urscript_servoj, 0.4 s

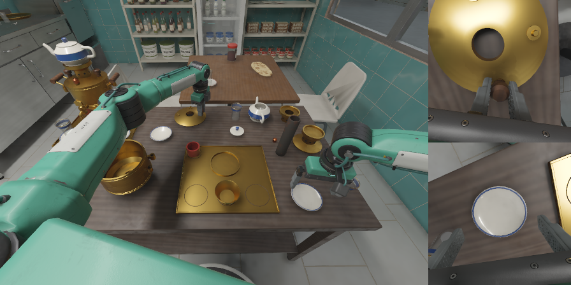R joints 104 49 -114 122 -90 74 -113, 478 -208 786, 1 0 -100, -8 100 0, 110. L joints 83 21 -86 40 84 -86 -78, 809 273 754, 0 1 -100, 99 -12 0, 25. Torso joints 482. Base. Head 15 46. Camera 133 21 1273, 67 18 -72, 26 -96 0
servoj([1.8111, 0.8477, -1.9881, 2.1344, -1.5710, 1.2889, -1.9700]) # right
rq_move(0) # right
servoj([1.4442, 0.3583, -1.4958, 0.6903, 1.4597, -1.4954, -1.3611]) # left
rq_move(198) # left
set_torso([0.482])
set_base([0.000, 0.000, 0.0000])
set_head([0.2665, 0.8004])

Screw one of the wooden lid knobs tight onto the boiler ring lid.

servoj([1.8107, 0.8472, -1.9882, 2.1336, -1.5709, 1.2887, -1.9703]) # right
servoj([1.4422, 0.3553, -1.4947, 0.6855, 1.4554, -1.4957, -1.4252]) # left
rq_move(226) # left
set_base([0.000, 0.000, -0.0001])
